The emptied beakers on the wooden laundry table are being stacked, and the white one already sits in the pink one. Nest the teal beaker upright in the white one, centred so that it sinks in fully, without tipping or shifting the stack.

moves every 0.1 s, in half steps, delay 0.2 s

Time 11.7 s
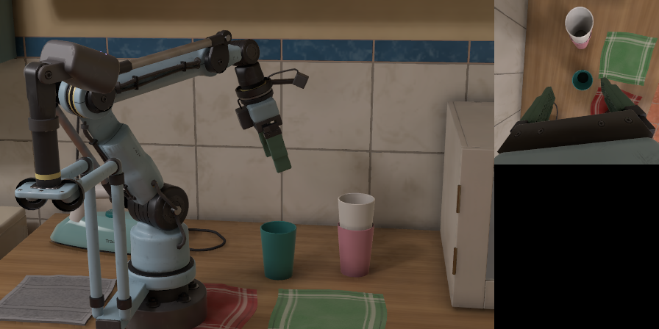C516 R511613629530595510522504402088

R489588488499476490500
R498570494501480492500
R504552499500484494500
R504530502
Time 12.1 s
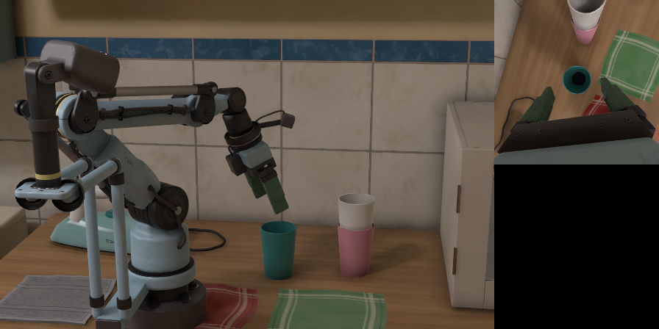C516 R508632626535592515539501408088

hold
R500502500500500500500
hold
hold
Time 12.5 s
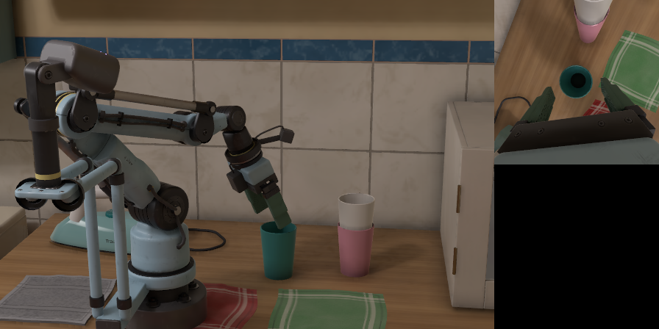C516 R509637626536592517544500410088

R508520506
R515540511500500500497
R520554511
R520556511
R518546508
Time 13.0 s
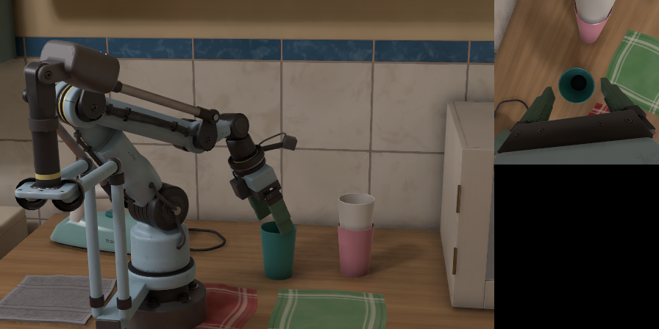C516 R511644627536592517544500410088

R511530506
R505516503500500500497
hold
R500500500500500500497
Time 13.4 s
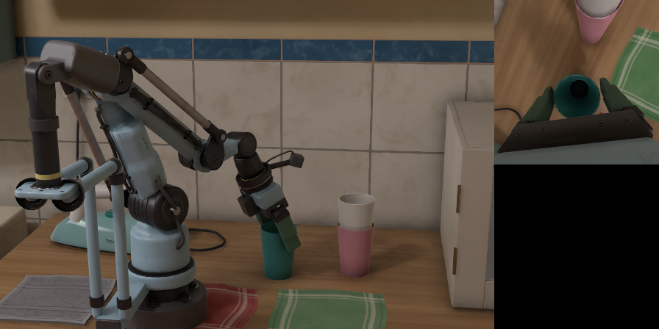C516 R514651629536592517544500410082

R500500500
R500500500500500500497
hold
R500500500500500500497
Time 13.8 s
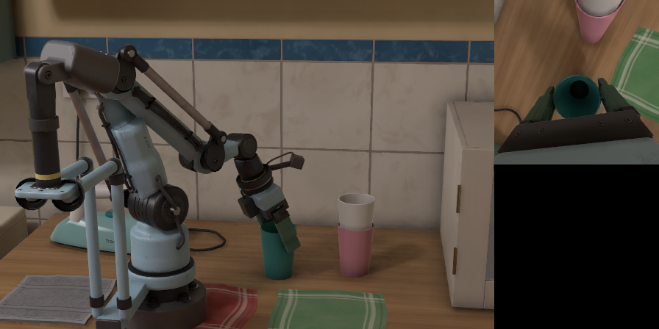C516 R514651629536592517544500410076

hold
R500500500500500500497
hold
R500500500500500500497
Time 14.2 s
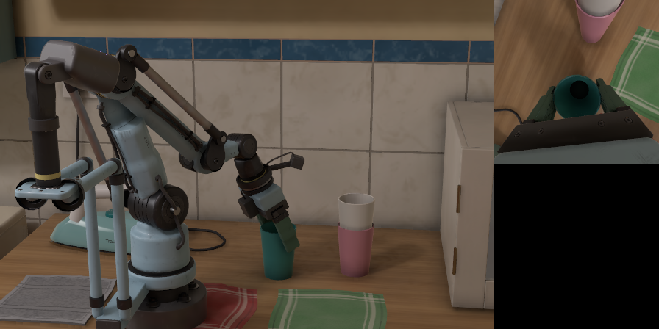C516 R514651629536592517544500410072

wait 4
R503478500500502500500
R504454499500506500500
R510426499500510500500
R517406501500514500500
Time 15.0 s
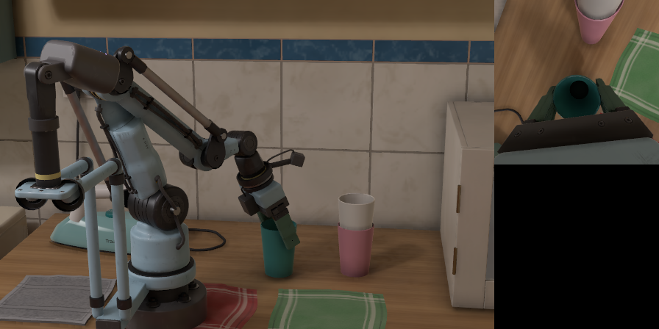C516 R514648629536592517543500410071

R531394502500516500500
R542390503500516500500
R556394507500516500500
R565402507500516500500
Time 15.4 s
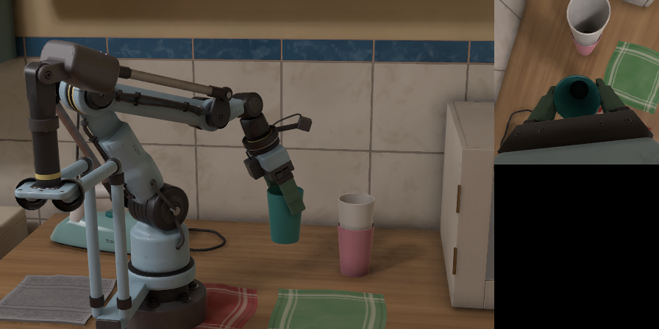C516 R519630629537592513534500406071

R570418508502514499500
R570434508500512497500
R559460507500510497500
R548480506499508498500
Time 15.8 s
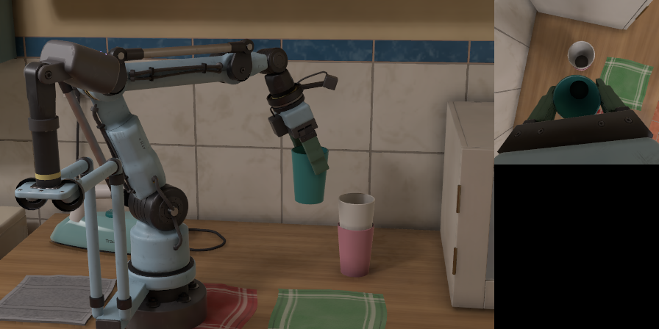C516 R531611630538592510525500403071

R527494503500504500500
hold
hold
hold
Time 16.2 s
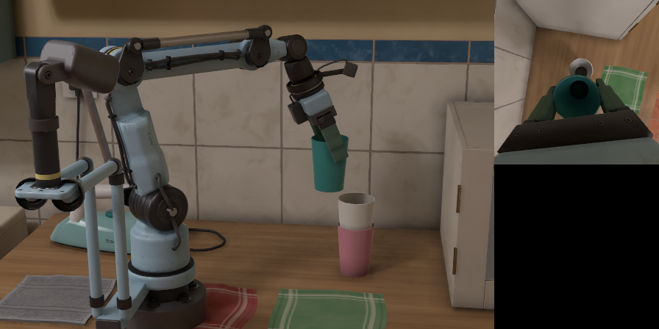C516 R539607631539592508520500402071

R514500501
R531500499
R546502497
R548504498
R544506499
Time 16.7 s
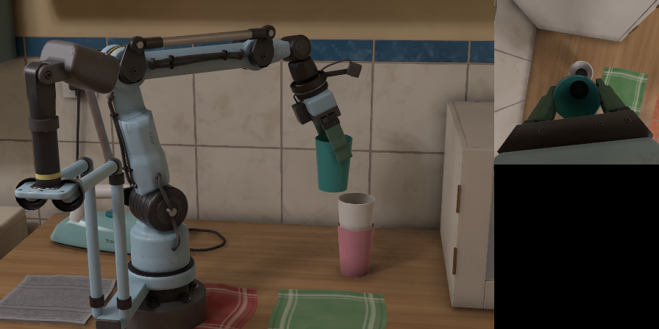C516 R542607631539592508520500402071

R536510498
R523520499
R514528498
R506536500
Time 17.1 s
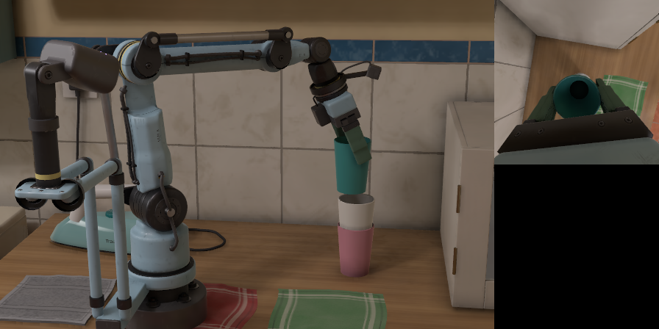C516 R551608631539592508520500402071

R500540500
R500542500
R500538500
R500532500
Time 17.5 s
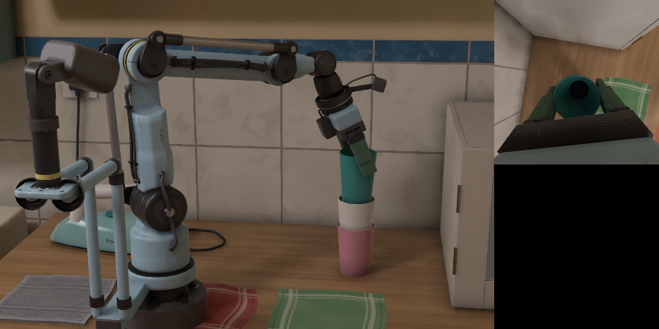C516 R553615631539592508520500402071

R499524498
R500518500
R500516500
hold
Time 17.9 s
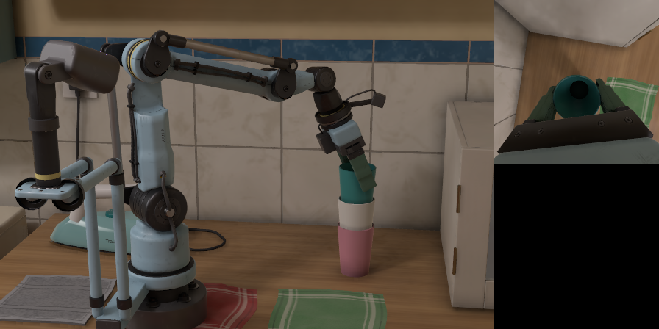C516 R553622631539592508520500402071

hold
hold
R500500500500500500523
hold
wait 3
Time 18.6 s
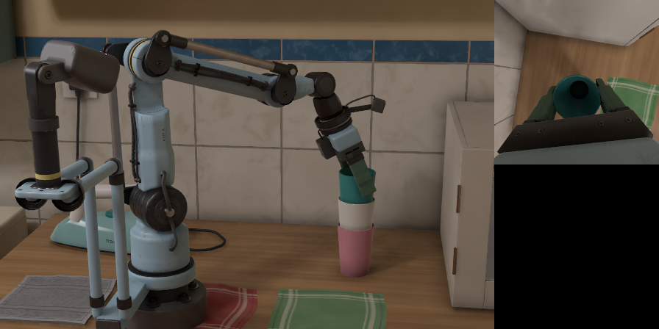C516 R553624631539592508520500402071

hold
hold
hold
R497494500
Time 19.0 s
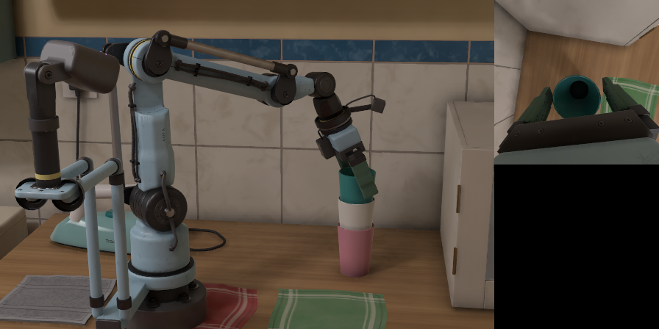C516 R553624631539592508520500402094

R490480498
R483458496
R476438494
R472422495500500497500
R469412495
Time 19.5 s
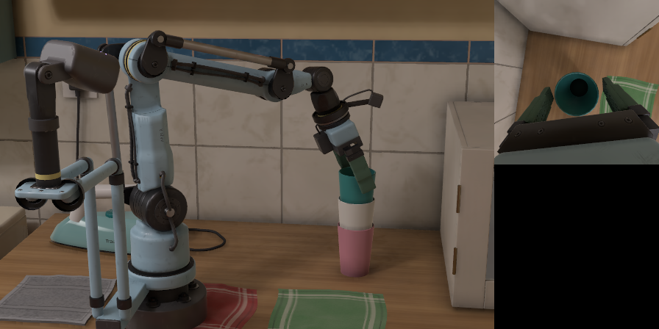C516 R550618630539592508520500402094

R472414495
R478432496502500499500
R486458496
R496480498
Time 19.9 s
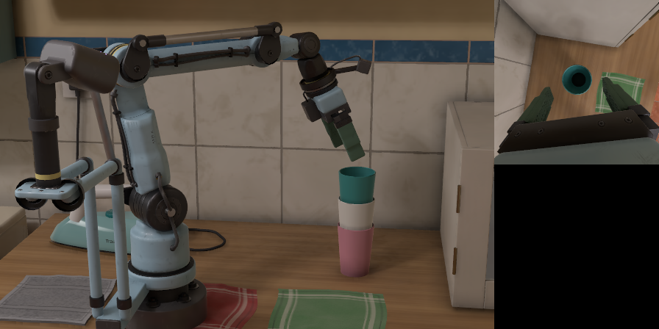C516 R545603629540591508520500402094

R500496500
hold
hold
hold
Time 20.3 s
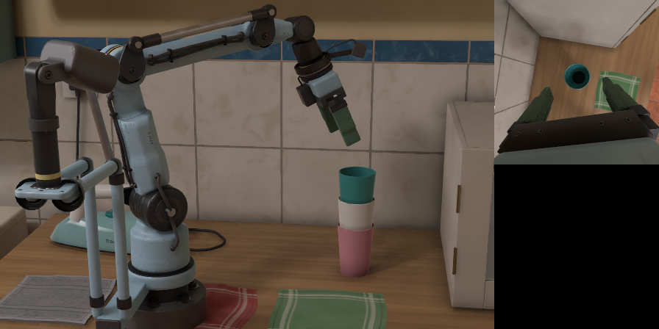C516 R543598629541591509520500402094

hold
hold
hold
hold
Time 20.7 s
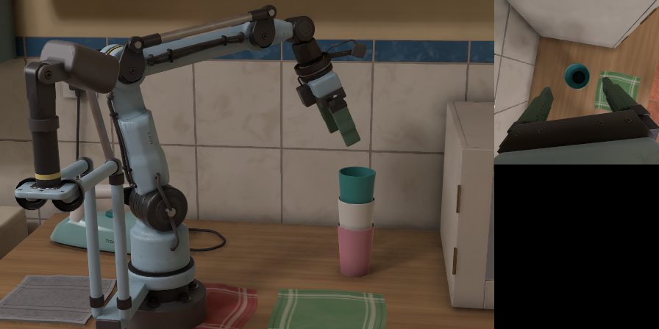C516 R543598629541591509520500402094

hold
hold
hold
hold
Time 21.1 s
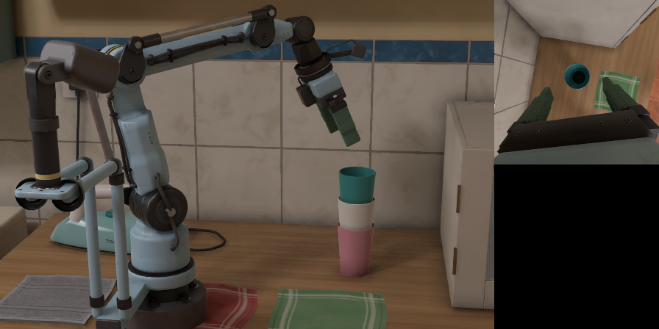C516 R543598629541591509520500402094

done
